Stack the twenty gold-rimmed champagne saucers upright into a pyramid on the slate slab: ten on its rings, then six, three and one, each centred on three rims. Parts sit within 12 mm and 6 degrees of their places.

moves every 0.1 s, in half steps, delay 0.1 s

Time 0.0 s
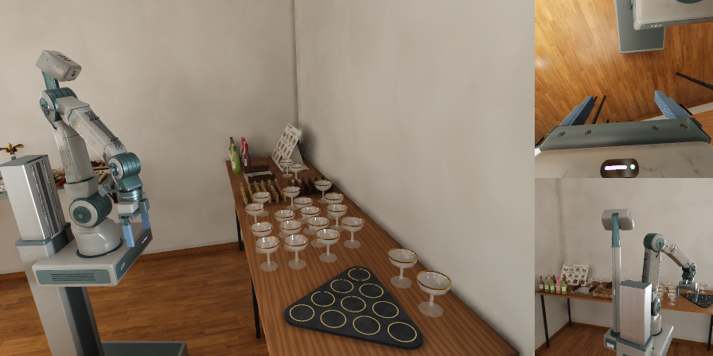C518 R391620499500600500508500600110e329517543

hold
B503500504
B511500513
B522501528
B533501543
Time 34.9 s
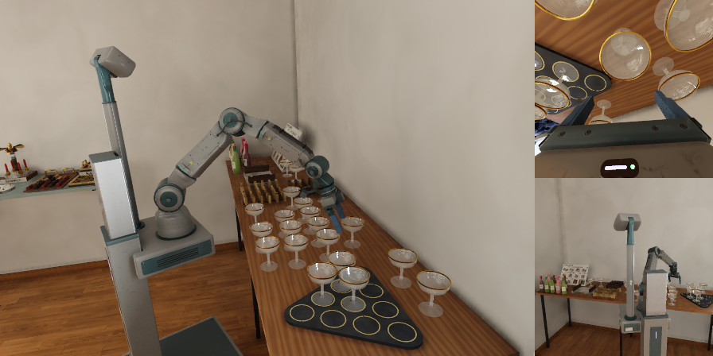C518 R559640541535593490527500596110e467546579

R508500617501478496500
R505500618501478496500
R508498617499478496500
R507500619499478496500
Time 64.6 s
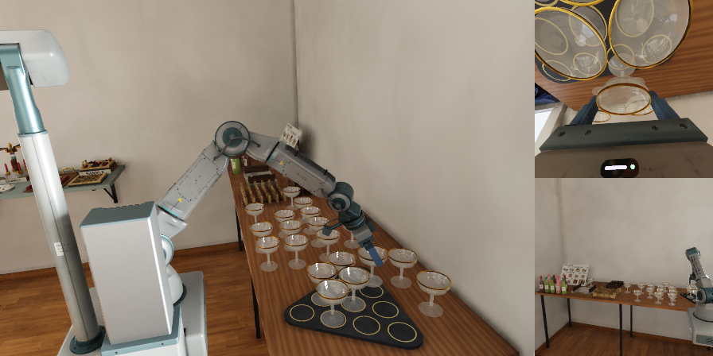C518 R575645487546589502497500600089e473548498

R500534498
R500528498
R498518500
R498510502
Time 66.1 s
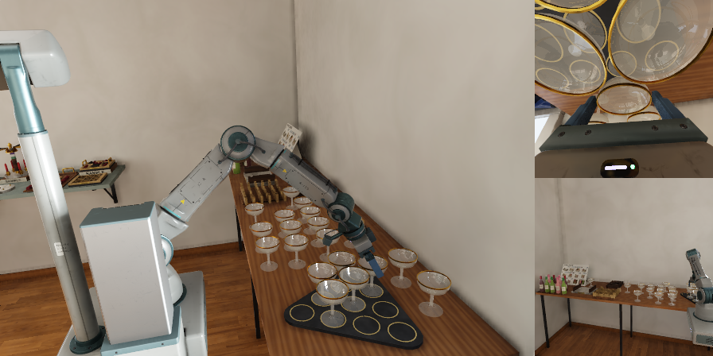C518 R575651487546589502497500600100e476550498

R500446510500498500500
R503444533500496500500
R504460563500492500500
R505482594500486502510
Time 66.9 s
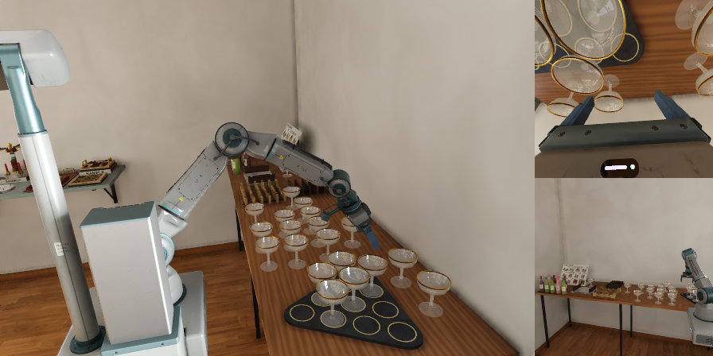C518 R577639514544590509481500598110e471551508

R505502618500474500500
R506502616500474502500
R503502618502474502500e512544536
R505502618502476502500e512550536
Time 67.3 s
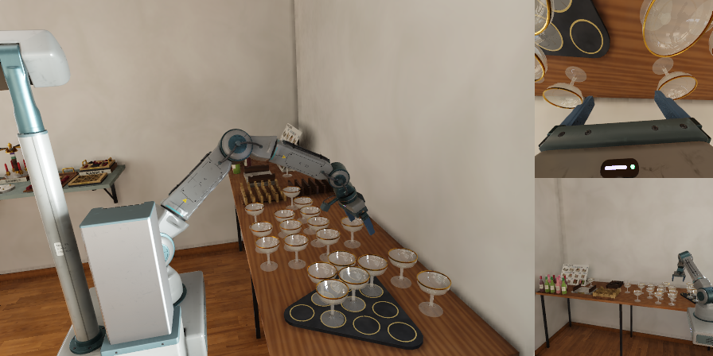C518 R578640536541590515465500594110e473556513

R506502616500478500500
R503508604500482500500
R503520582500488500500
R504524553500492500500
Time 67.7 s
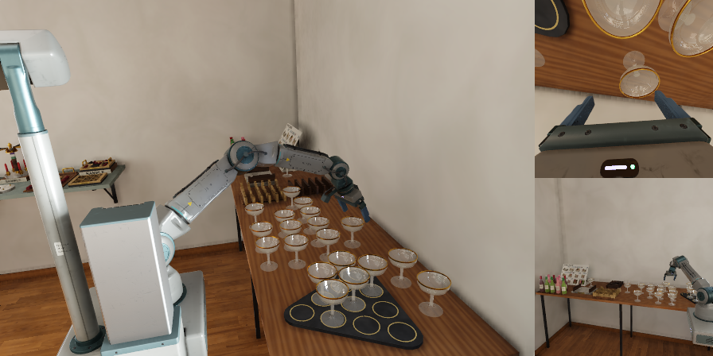C518 R579641562536591521449500586110e477571521

R501522529
R500514510
hold
hold
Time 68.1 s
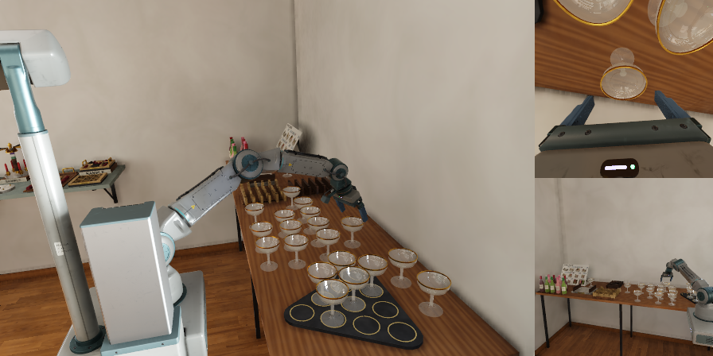C518 R579645567536591522447500585110e478574523

hold
R500516502
R497534504
R497544504
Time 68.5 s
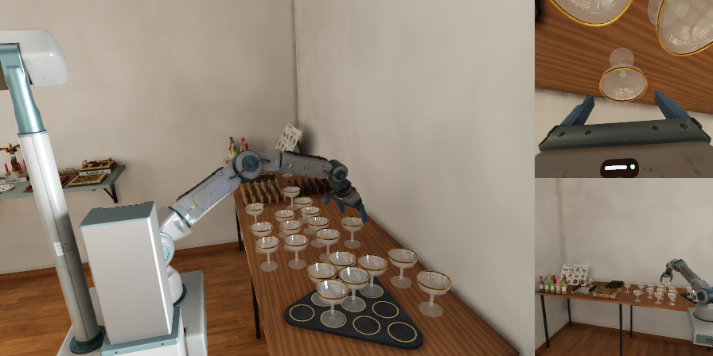C518 R579649568536591522447500585110e478576523

R498540502
R498528500
R500518500500500500474
R500506500
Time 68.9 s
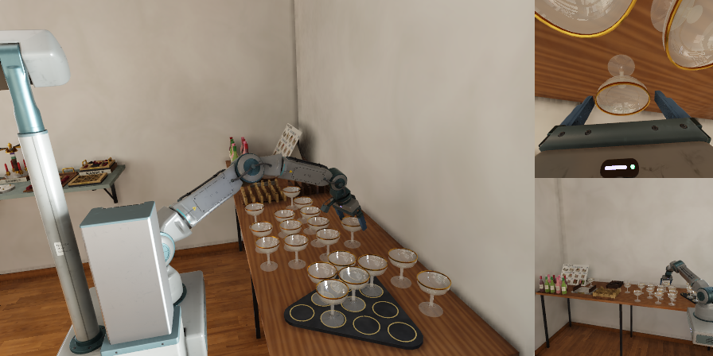C518 R579655568536591522447500585109e479578524

R500500500
R498498500500500500492
hold
hold
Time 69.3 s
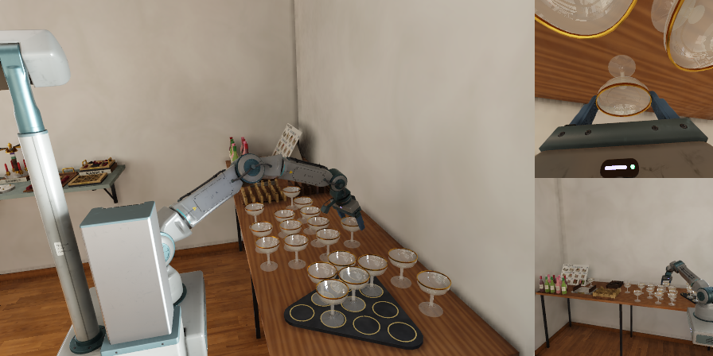C518 R578655568536591522447500585088e479578524

hold
hold
hold
R500498500
R500496502
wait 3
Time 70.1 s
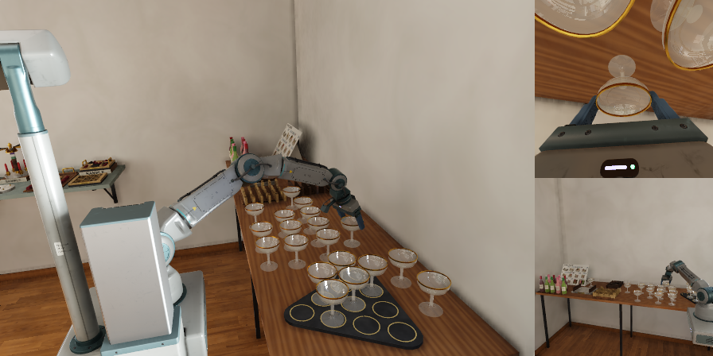C518 R578655568536591522447500585088e479578524

R499492496
R499480494
R497460481500496500500
R496446465500494500500
R492446438502490500500
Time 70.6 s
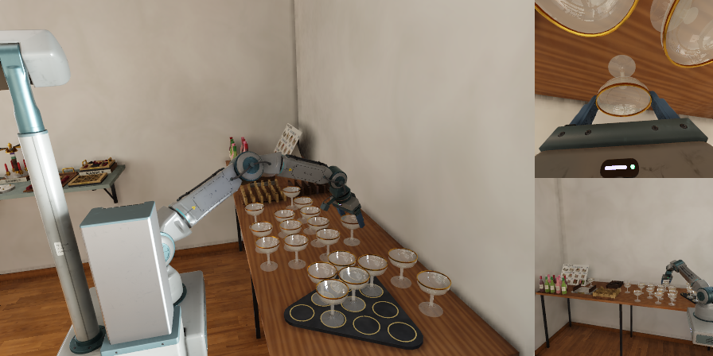C518 R578651567536591522446500584088e478575523

R486460413500484500500
R484472398500478500500
R483478394500476500500
R483480394500476500500
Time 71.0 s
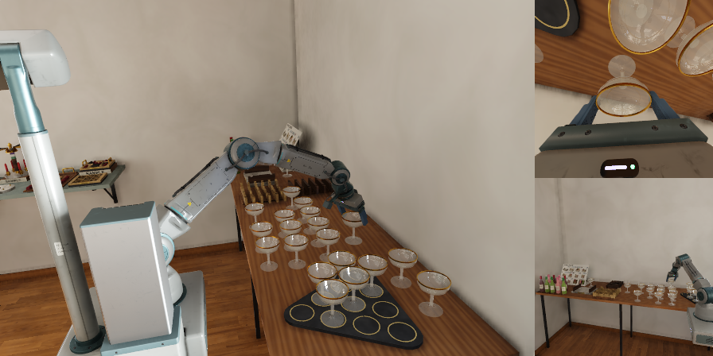C518 R575642547533590527436500577088e476557508

R483480392500476500500
R485482392500476500500e501464431
R484486396500478500500
R485498415500482502500
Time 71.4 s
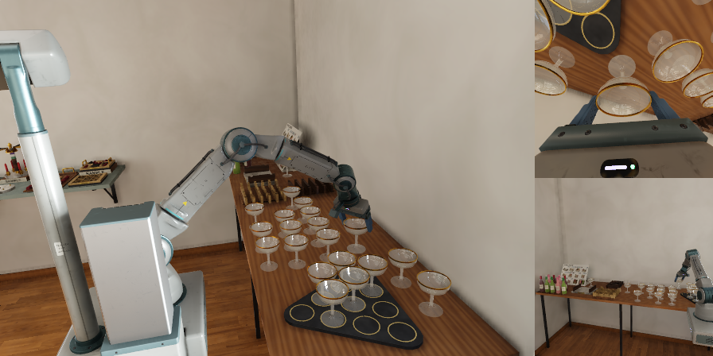C518 R572638525527590533424500564088e476548493

R490510436500488500500
R494516461500494500500
R497514479
R497506491
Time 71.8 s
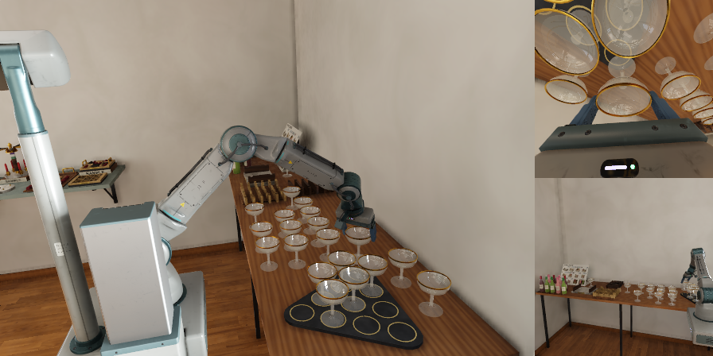C518 R570640513525590535419500558088e477547487

hold
hold
hold
hold
R502510498
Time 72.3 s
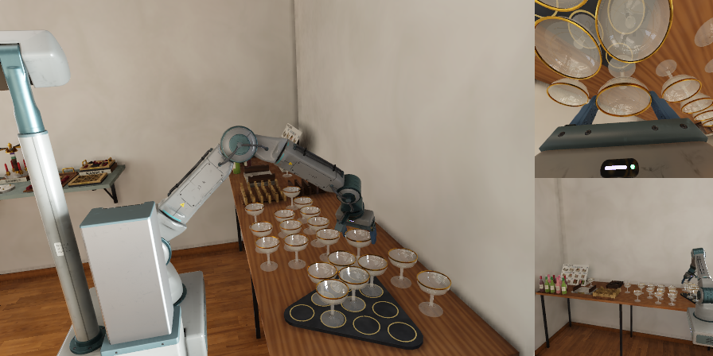C518 R570641512525590535419500558088e477547487

R505522497498498502500
R507536497
R504542499
R500538500
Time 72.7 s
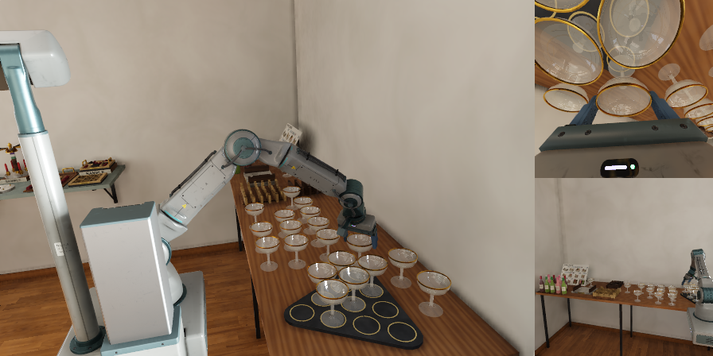C518 R571648512523591534418500558088e481551487

R498530500
R500518500
R500512500
hold
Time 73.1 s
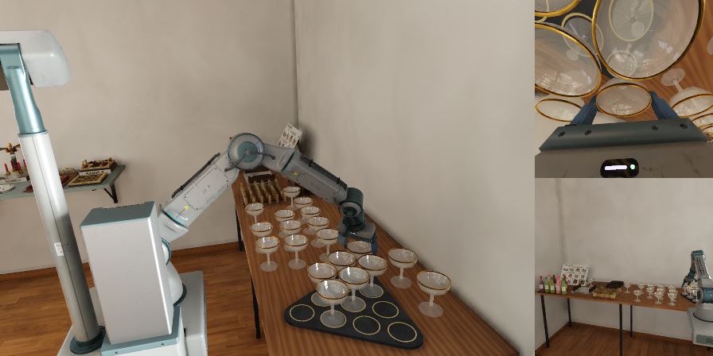C518 R571652512524591534418500558088e482552487

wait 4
R498502500
hold
hold
R500504500500500500511
hold
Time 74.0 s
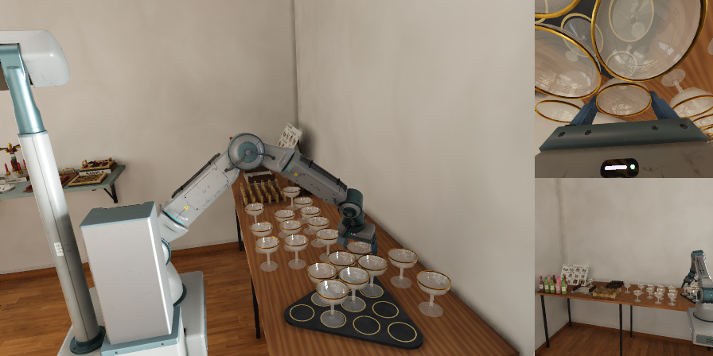C518 R571652512524591534418500558088e482553487

R500502500
hold
R500494500
R500486500
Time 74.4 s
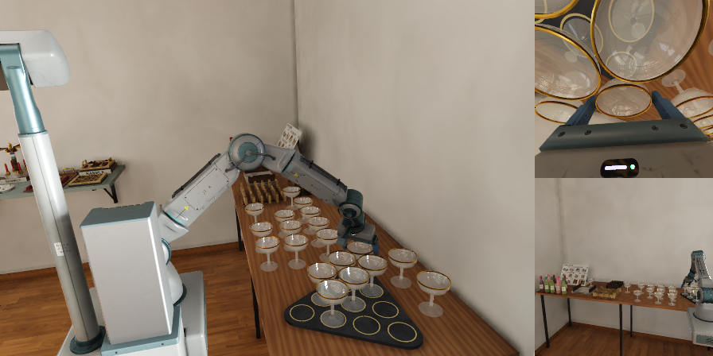C518 R571653512524591534418500558099e482553487

R497470504500502500500
R495448507498502502500
R488444522495506503500
R477456543489512508500
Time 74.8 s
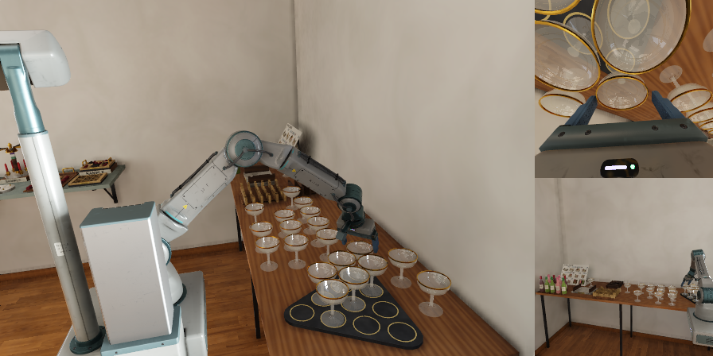C518 R570645513524591533419500559099e478549489

R468476558484518514511
R463490565481522517500
R460500560481524519500
R458502560481524519500
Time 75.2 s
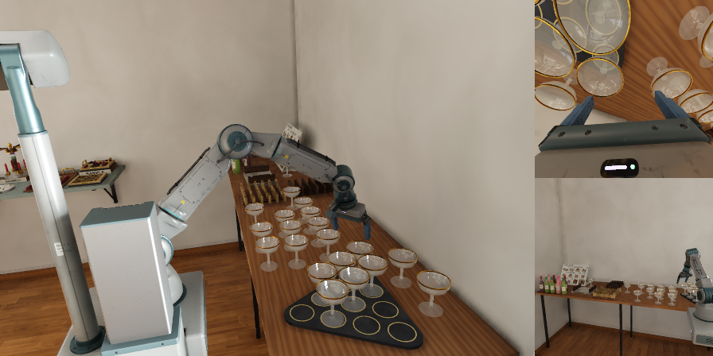C518 R563641525518596520428499569110e472550504

R456504560481524519500
R452506559482524521500
R453512555485522520500
R460520546490516515500
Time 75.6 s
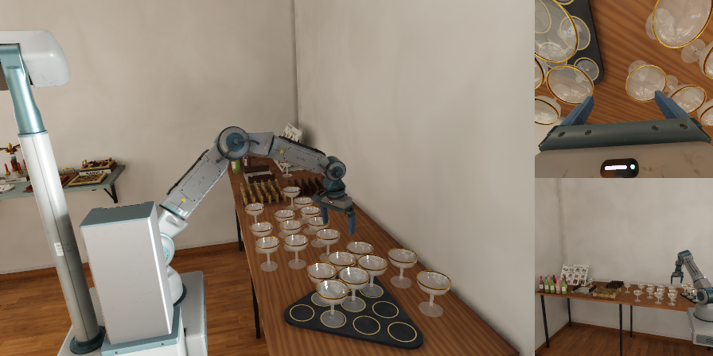C518 R554641537506600505441500581110e469555515

R471526532494510509500
R483522518497506506500
R493514507
hold
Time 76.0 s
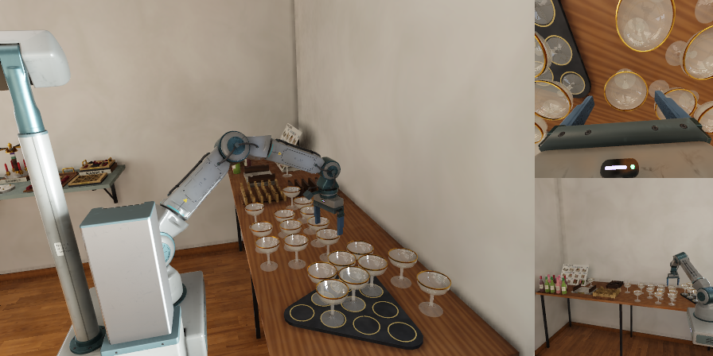C518 R549646543500600500447500585110e469559519

hold
R500500500
hold
R500508502
R497522504
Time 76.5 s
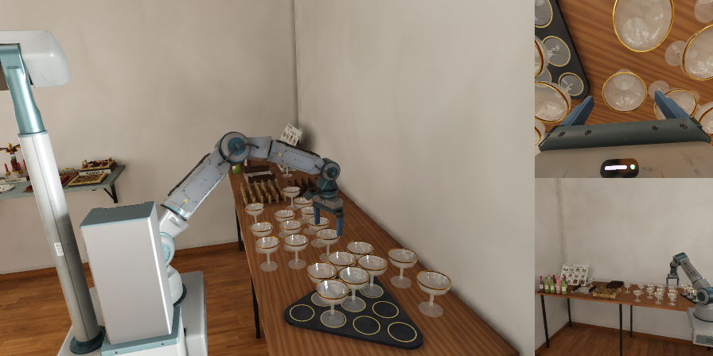C518 R549647543500600500447500585110e469559519

R495536503
R495540503
R498532502
R500520500
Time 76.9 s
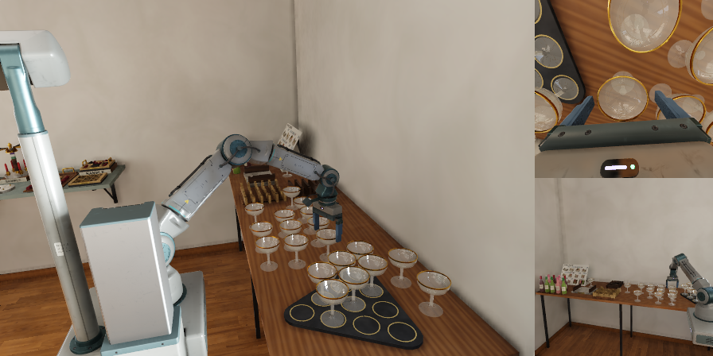C518 R548654544500600500447500585110e470561521

R500508500500500500473
hold
hold
hold
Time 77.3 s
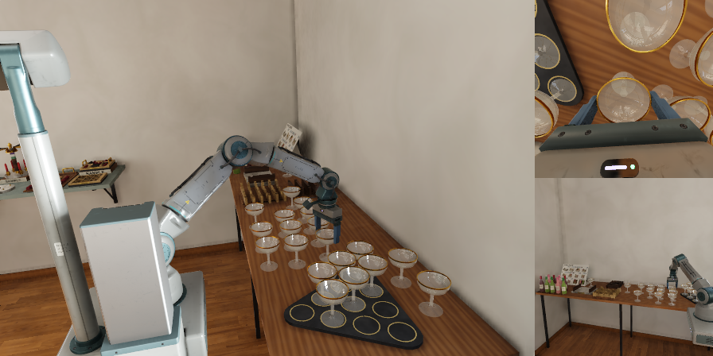C518 R548655544500600500447500585090e471562521

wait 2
R500490498500500500490
R501478494
R503454484500504500500e489480494
R502434474500506500500
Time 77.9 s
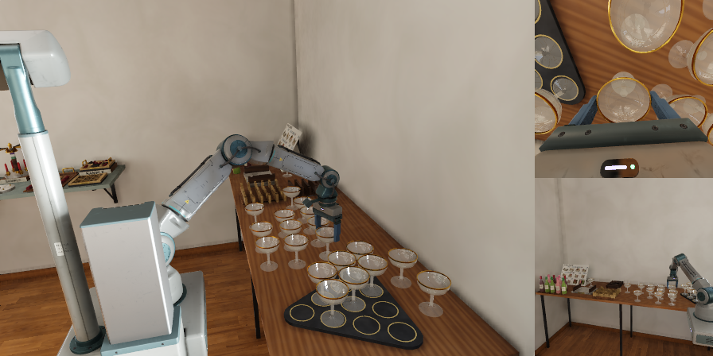C518 R548651543500600500448500585090e470560520

R504418460500510500500
R507412446500514500500
R508410436500518500500
R507412432500520500500
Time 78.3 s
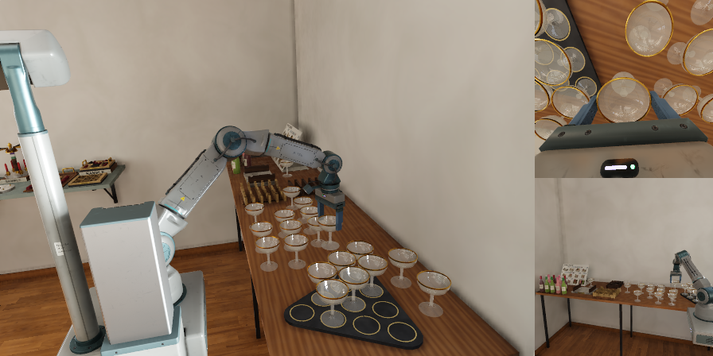C518 R549635534500600500455500589090e467553516

R508422424500524500500
R509434416500530500500
R510458411500534502500
R511478407500536502500
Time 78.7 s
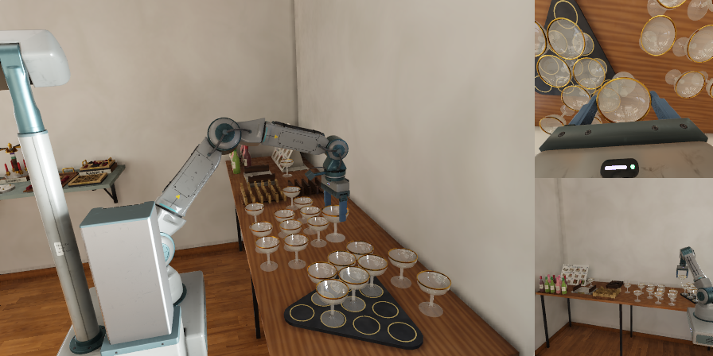C518 R551619515500600500476500597090e465545506

R511492409500536500500
R510496411498536500500
R510498412498538500500
R510500412500538500500
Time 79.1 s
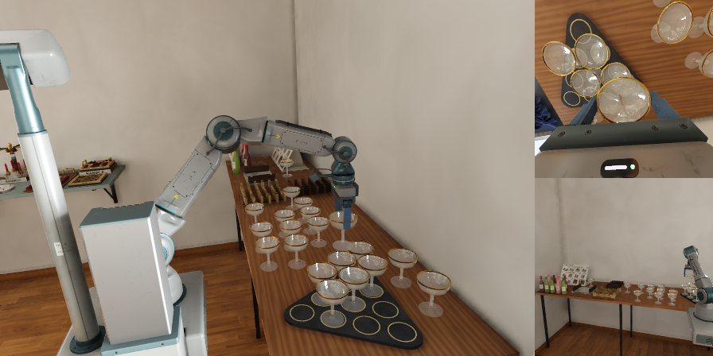C518 R553618499500600500499500600090e467543502

R510500411500536500500e515504480
R509498408500536500500
R511500409498536500500
R511500405498538500500
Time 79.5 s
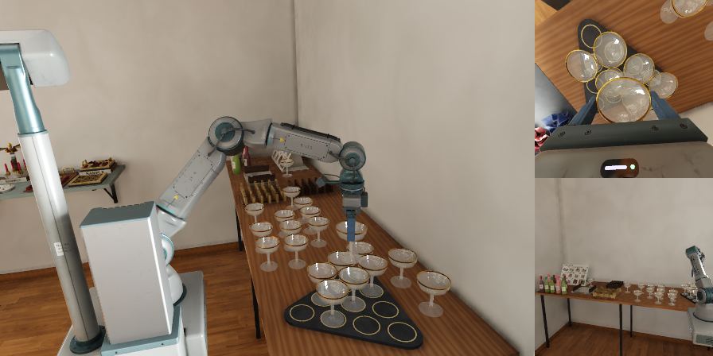C518 R555619480500600500526500597090e470544497

R512500399500536500500
R511502396500534500500
R510516402500530500500
R507538418500524500500
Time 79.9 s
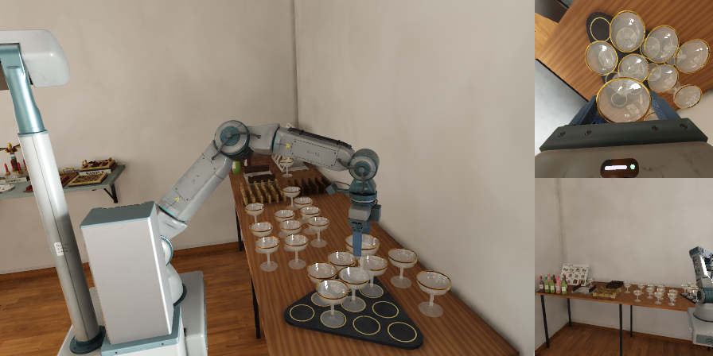C518 R557619459500600500550500587090e475546490

R507566446500514500500
R503586470500508500500
R500586488
R501568496
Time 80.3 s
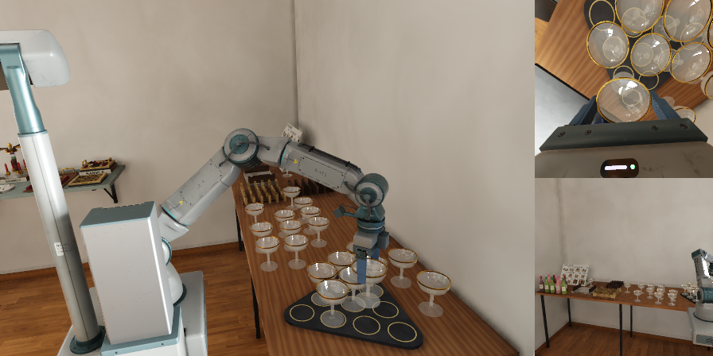C518 R558634449499600500558500581090e482551485

R500544498
R498524498
R498508500
hold
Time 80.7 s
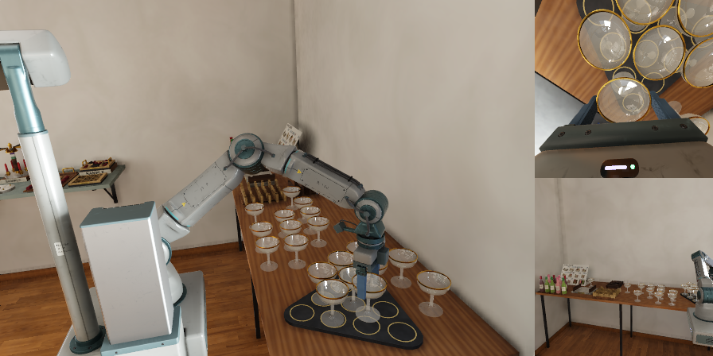C518 R558642448500600500558500581090e485555486

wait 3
R500500500
hold
R500508500
R500518500e505510509
